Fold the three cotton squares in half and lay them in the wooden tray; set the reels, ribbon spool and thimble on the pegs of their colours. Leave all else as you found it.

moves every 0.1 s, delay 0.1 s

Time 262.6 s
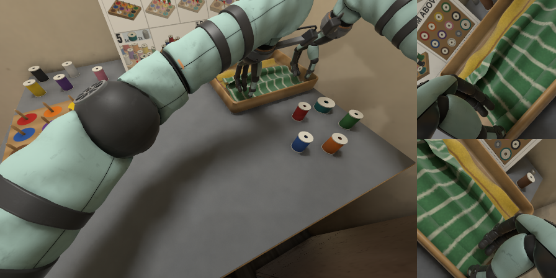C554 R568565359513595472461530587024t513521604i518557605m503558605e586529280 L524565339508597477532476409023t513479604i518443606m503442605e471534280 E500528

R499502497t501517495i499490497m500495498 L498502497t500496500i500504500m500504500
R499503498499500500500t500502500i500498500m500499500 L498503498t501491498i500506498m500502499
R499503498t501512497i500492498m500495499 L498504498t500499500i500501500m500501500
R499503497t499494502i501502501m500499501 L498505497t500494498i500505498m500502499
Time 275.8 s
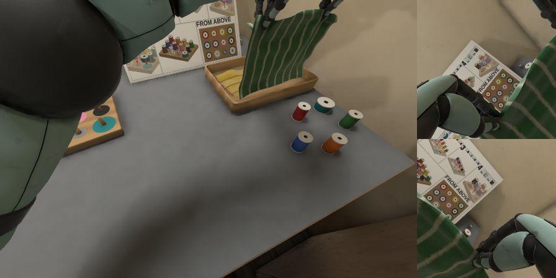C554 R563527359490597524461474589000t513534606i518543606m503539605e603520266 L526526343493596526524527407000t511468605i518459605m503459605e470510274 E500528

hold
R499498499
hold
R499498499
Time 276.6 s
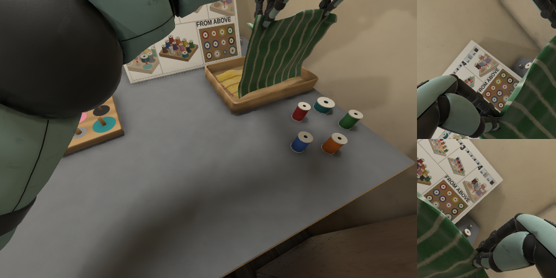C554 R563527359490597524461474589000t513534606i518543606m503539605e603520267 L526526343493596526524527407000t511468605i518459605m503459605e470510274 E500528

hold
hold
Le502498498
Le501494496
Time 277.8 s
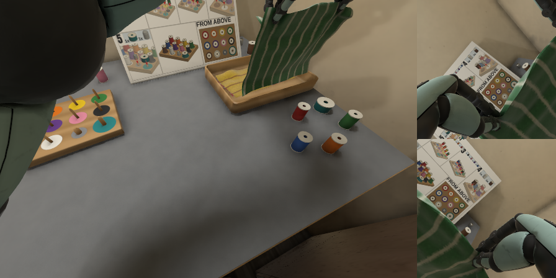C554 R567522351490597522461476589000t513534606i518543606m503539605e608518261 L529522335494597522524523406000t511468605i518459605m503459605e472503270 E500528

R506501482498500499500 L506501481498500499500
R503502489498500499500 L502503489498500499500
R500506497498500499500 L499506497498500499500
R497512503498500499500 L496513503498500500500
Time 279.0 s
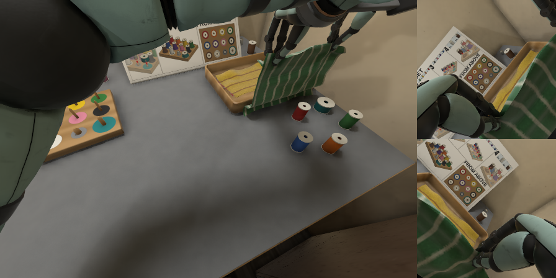C554 R570540345494599515461484591000t513534606i518543606m503539605e615523255 L532540328496599515525515404000t511468605i518459605m503459605e468508275 E500528

R503513491498500499500 L502513490498500500500
R500514498498500499500 L499514497497500499500
R497514504497500499500 L496515504497500499500
R494513509497500499500 L493513510497500499500
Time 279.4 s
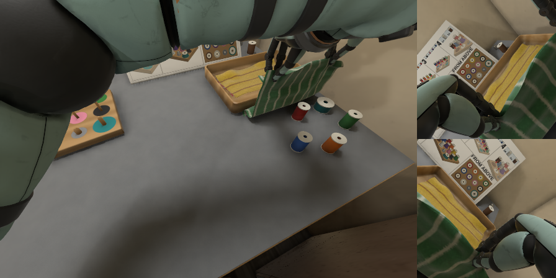C554 R570546343495599512461487591000t513534606i518543606m503539605e616524254 L533546327497599512525512404000t511468605i518459605m503459605e468510276 E500528

R493510512498500499500 L493510512i496527483
R493506512499500499500 L493507511499500500500
R494503510499500499500 L493503509499500500500
R495501508 L494501508
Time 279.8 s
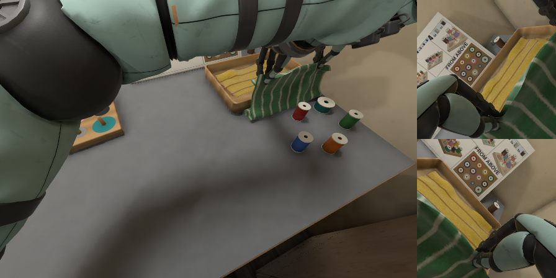C554 R568551349496600508461491591000t513534606i518543606m503539605e612526260 L530551332497600509525509404000t511468605i518459605m503459605e467515278 E500528

R496499505 L496500505
R498498502 L498499502
R499498500
hold
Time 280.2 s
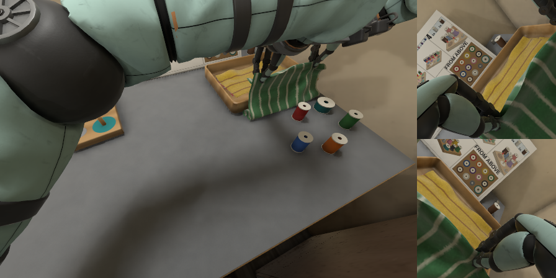C554 R567551351496600508461491591000t513534606i518543606m503539605e610527262 L530552334497600509525509404000t511468605i518459605m503459605e467516278 E500528

L498498498
hold
hold
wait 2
R498498503 L497498502499500499500
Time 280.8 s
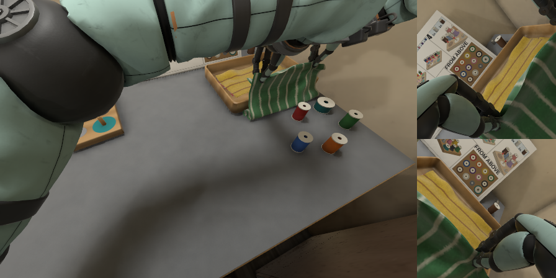C554 R567552351496600508461491591000t513534606i518543606m503539605e610527262 L529552334497600509525509404000t511468605i518459605m503459605e467516278 E500528

R496499506e491498510 L495498506
R495500506499500499500e491498508 L495500507
R497500505e492503509 L496502505
R498505502e495505507 L497506501499500500500
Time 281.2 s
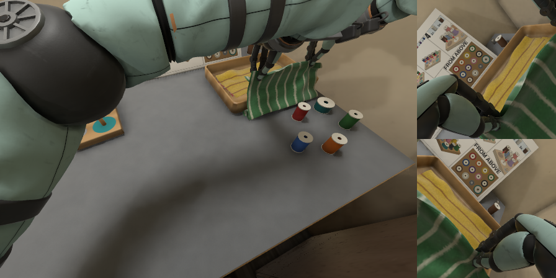C554 R566552354497600507460492592000t513534605i518543606m503539605e608526264 L528552337498600508525508404000t511468605i518459605m503459605e467517278 E500528

R499510498499500499500 L498510498498500499500
R501510495 L500509495
R502508493499500499500 L501508493499500500500
R502505492 L502506492
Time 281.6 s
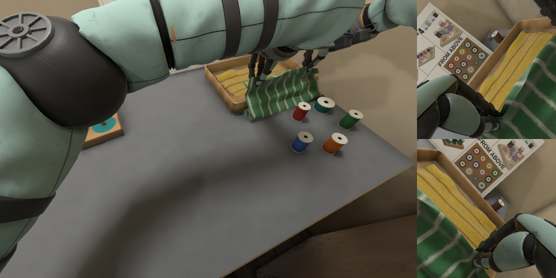C554 R566557352498600506460494592000t513534605i518543606m503539605e609528263 L529557336499600506525506403000t511468605i518459605m503459605e466519279 E500528

R502504492499500500500 L502504491
R502502492 L501502492
R501500494 L500500494499500499500
R500499496 L500499496
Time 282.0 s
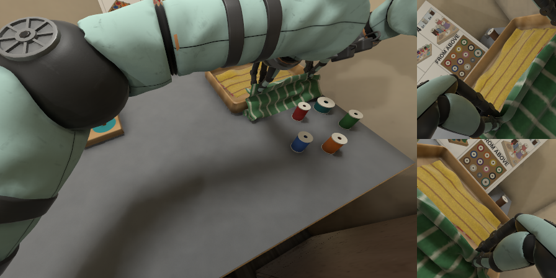C554 R567559350498600505460494592000t513534605i518543606m503539605e611528261 L530559333499600505525505403000t511468605i518459605m503459605e466519279 E500528

hold
hold
hold
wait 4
R498498502499499500500 L497498502
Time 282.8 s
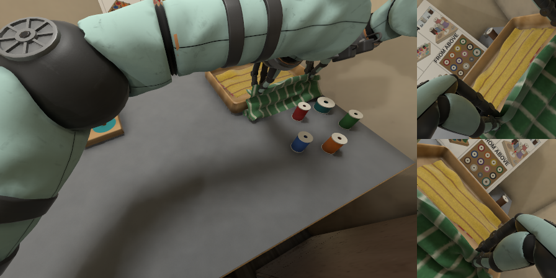C554 R568559350498600505460495592000t513534605i518543606m503539605e611528261 L530559333499600504525504403000t511468605i518459605m503459605e466519279 E500528

R496498505499499499500 L496498505
R495499507499500499500 L495500507499500500500
R495499508499500499500 L494501508
R495501509499500499500 L494502508499500500500
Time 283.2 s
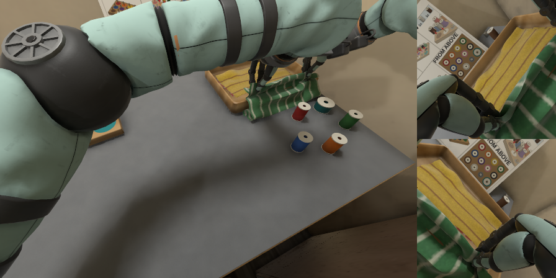C554 R566559353499600503460497591000t513534605i518543606m503539605e608528265 L529559337499600503525503403000t511468605i518459605m503459605e466521280 E500528

R495504508499500499500 L495504507498500500500
R495506507498500499500 L495506506498500499500
R496508505498500499500 L496508505498500499500
R497509504498500498500 L496509504498500499500
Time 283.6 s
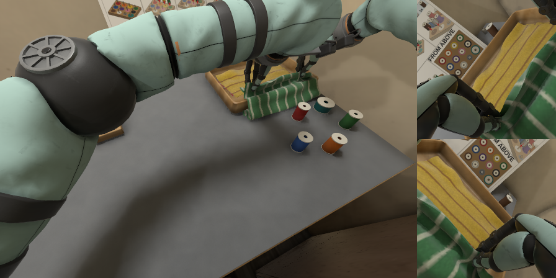C554 R564563356500600500459500591000t513534605i518543606m503539605e604530269 L527563340500600500525500403000t511468605i518459605m503459605e467523280 E500528

R498509502498500498500 L497509502497500499500
R498508500498500498500 L498508500497500499500
R499507499498500499500t506541474 L499507498498500499500
R500504498 L499505497
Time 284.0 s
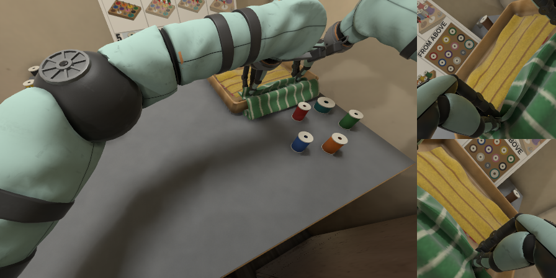C554 R564567357502600496459505591000t513534605i518543606m503539605e602531270 L527567341501600496525496403000t511468605i518459605m503459605e467526281 E500528

R500502498499500499500 L499503497499500500500
R499500498
hold
hold
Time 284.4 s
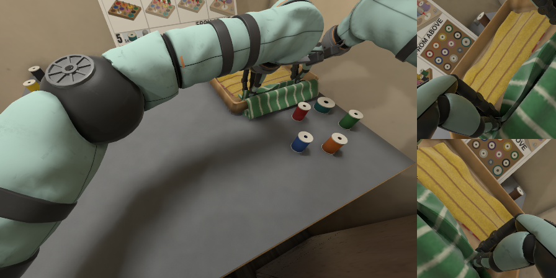C554 R564568357503600495460506591000t513534605i518543606m503539605e602532271 L527568341501600495525495403000t511468605i518459605m503459605e468527281 E500528

hold
Rt505538477i497477486m502490493 Lt507463479i496524486m501512493
Rt502521489i498489494m501499497 Lt504479490i498510495m501503497
Rt500500498i499505500m500510500 Lt502498498i499493500m500492499
Rt500491500i501509500m500512501 Lt501506500i500489500m500489500
Rt500490499i503509499m501512501 Lt502508500i502490499m499489500
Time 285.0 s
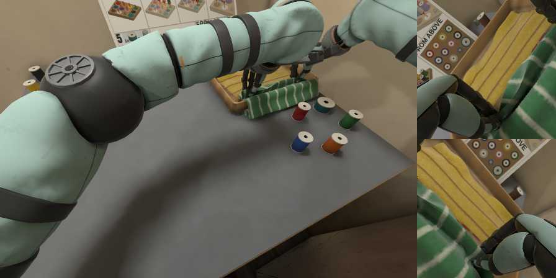C554 R564568357503600495460506591001t513533604i516547605m503547605e602532271 L527568341501600495525495403002t512467604i517453605m504453605e468527281 E500528

Rt500491500m501507501
Rt500497500i500502500m500502500 Lt500503500i500498500m500498500
hold
hold
hold
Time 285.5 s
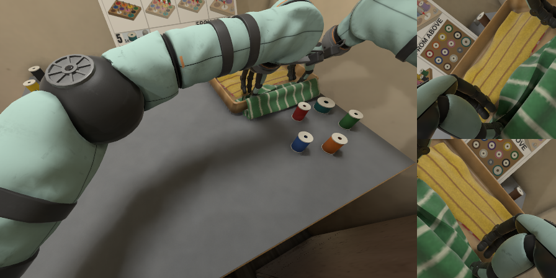C554 R564568357503600495460506591015t513526604i518553605m503553605e602532271 L527568341501600495525495403015t513474604i517447605m504447605e468527281 E500528

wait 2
R499497499 L498497499
R499494500500501501500 L497496499
R498491500 L497492499
R498487499 L498487499
R499485499501500500500 L498485499501500500500
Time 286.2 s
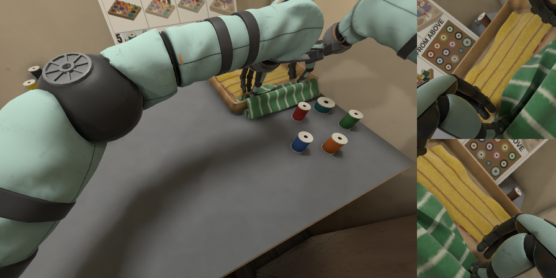C554 R564566357502600495460505592015t513526604i518553605m503553605e601530271 L527566341501600495525495403015t513474604i517447605m504447605e468525280 E500528

R500485499 L498485498
R500486498501500500500 L499486498501500500500
R499488498 L499488498
R499491498501500500500 L499490498501500500500
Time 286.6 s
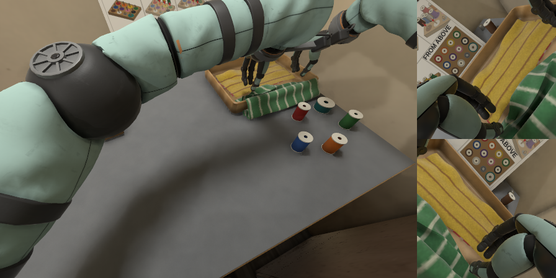C554 R564561357501600496460504592015t513526604i518553605m503553605e601529271 L527561341501600496525496403015t513474604i517447605m504447605e468523280 E500528

R499493498 L498492498
R499494498
L498497498
hold
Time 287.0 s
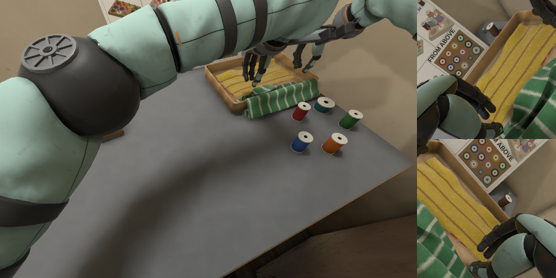C554 R564558357501600497460504592015t513526604i518553605m503553605e601528271 L527559341501600497525496403015t513474604i517447605m504447605e468522279 E500528

L499498498
R499498499
R501498498t500494500i500506500m500505500 L498499496501498500500t500506500i500494500m500494500
R505498497501500501500t500492500i500508500m500508500 L497499492501496500500t500508500i500492500m500492500
R509499495 L498499489501494500500
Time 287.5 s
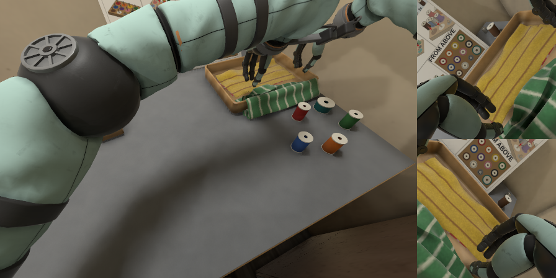C554 R565558357501600497460503592020t513523604i518556605m503555605e602528270 L526559340501600497527497404020t512477604i517444605m504444605e468522279 E500528

R511500492502500500500 L498500486502492501500
R511501491502500500500 L499501485502492501500
R508502490501500501500 L501502486501493500500
R505505489 L502505487501495500500
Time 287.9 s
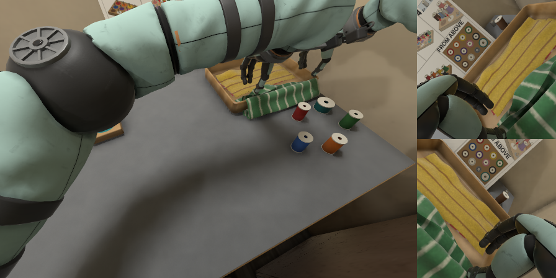C554 R570559354500600500460500592030t512518604i518561605m503561605e607529266 L526559335500600500538500407030t512482604i517439605m504439605e467520279 E500528

R504508489 L503508488
R503510491 L502510491e503504500
R500511495 L500512495e504505501
R499511498 L499511498
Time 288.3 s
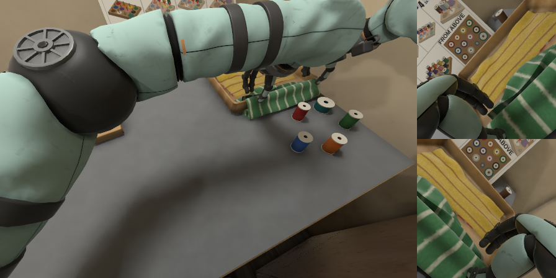C554 R572564351500600500460500592030t512518604i518561605m503561605e610531263 L528564332500600501541501409030t512482604i517439605m504439605e468521279 E500528

R499510499 L499510499
R499508499 L499508499
R499506499501500500500 L499506498
R499502499 L499503498
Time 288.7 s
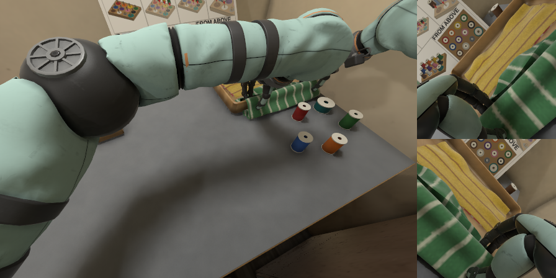C554 R571569351500600500460500592030t512518604i518561605m503561605e611533262 L528569331500600501540500409030t512482604i517439605m504439605e468523280 E500528

hold
L498498499
hold
hold
R499499500t500503500i500498500m500497500 L498498500t500497500i500502500m500503500
